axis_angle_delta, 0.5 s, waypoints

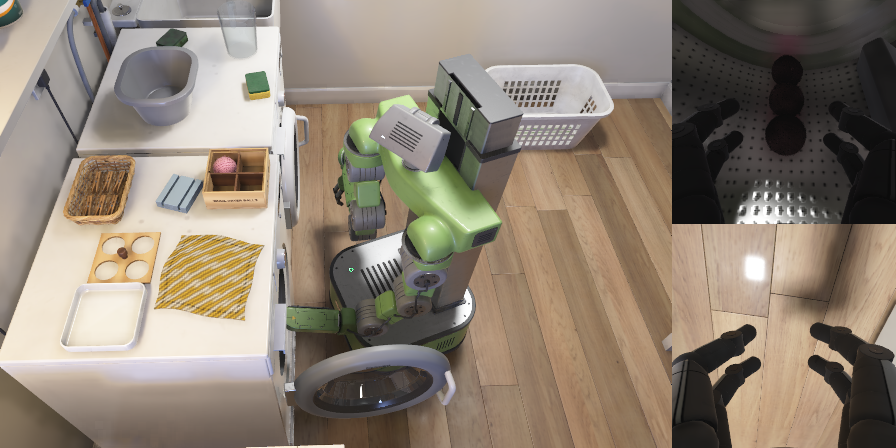R 9 -482 209, -1 -3 -100, 99 -17 0, 50, tips 18 -33 146, 18 33 147, -18 33 147, -18 -33 146. L 676 6 307, 75 -25 -61, -32 -95 -1, 85, tips 18 50 147, 18 -50 147, -18 -51 147, -18 51 147. Base. Camera 584 843 1914, -22 -57 -79, -93 36 0

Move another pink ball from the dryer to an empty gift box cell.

right position: 0.0 0.0 0.0; rotation: 0.41 -0.91 0.00 0.1; gripper: 5.1; thumb: 0.0 0.0 0.0; index: 0.0 0.0 0.0; middle: 0.0 0.0 0.0; ring: 0.0 -0.1 0.1
left position: 1.6 -1.1 -3.5; rotation: -0.66 0.09 -0.75 0.6; gripper: 5.0; thumb: 0.0 -1.6 0.0; index: 0.0 2.2 0.0; middle: 0.0 2.2 0.0; ring: 0.0 -2.2 0.0
